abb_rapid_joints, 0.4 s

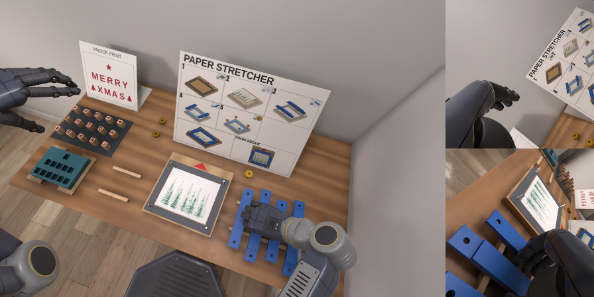R joints -12 4 33 89 37 -94 -114, 392 -193 830, 23 1 -97, -1 100 1, 36, tips 15 21 124, 21 73 125, 4 71 125, -13 73 122, -28 75 109. L joints 25 12 26 124 58 -99 -56, 415 303 1104, 49 -9 -87, -74 48 -47, 96, tips 15 12 123, 21 -106 124, 4 -106 125, -13 -107 122, -28 -104 102. Torso joints 685. Base. Camera 261 -104 1470, 45 12 -88, 33 -94 4
T_ROB_R: MoveAbsJ [-11.6,3.6,33.0,88.9,37.4,-94.4,-114.0], vmax, fine, tool0;
T_ROB_R: g_MoveTo 36.0;
T_ROB_R: Set_thumb [15.2,21.0,124.3];
T_ROB_R: Set_index [21.1,72.5,125.5];
T_ROB_R: Set_middle [3.8,71.5,124.9];
T_ROB_R: Set_ring [-12.8,73.4,121.8];
T_ROB_R: Set_little [-27.7,75.4,109.1];
T_ROB_L: MoveAbsJ [25.4,12.1,25.8,124.0,57.9,-99.2,-55.9], vmax, fine, tool0;
T_ROB_L: g_MoveTo 96.0;
T_ROB_L: Set_thumb [15.0,12.0,123.1];
T_ROB_L: Set_index [21.1,-105.7,124.2];
T_ROB_L: Set_middle [4.0,-106.2,125.3];
T_ROB_L: Set_ring [-12.5,-106.9,121.5];
T_ROB_L: Set_little [-28.1,-104.4,102.2];
Set_torso [684.6];
Set_base [0.0,0.0,0.0];

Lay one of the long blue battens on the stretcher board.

T_ROB_R: MoveAbsJ [-11.7,3.6,32.9,88.6,37.3,-94.1,-114.0], vmax, fine, tool0;
T_ROB_R: g_MoveTo 27.3;
T_ROB_R: Set_thumb [15.2,26.0,124.3];
T_ROB_R: Set_index [21.1,67.5,125.5];
T_ROB_R: Set_middle [3.8,67.0,125.8];
T_ROB_R: Set_ring [-12.8,68.4,121.7];
T_ROB_R: Set_little [-27.7,70.4,109.1];
T_ROB_L: MoveAbsJ [25.4,12.1,25.7,123.9,57.9,-99.2,-55.9], vmax, fine, tool0;
Set_base [-0.3,0.2,0.0];
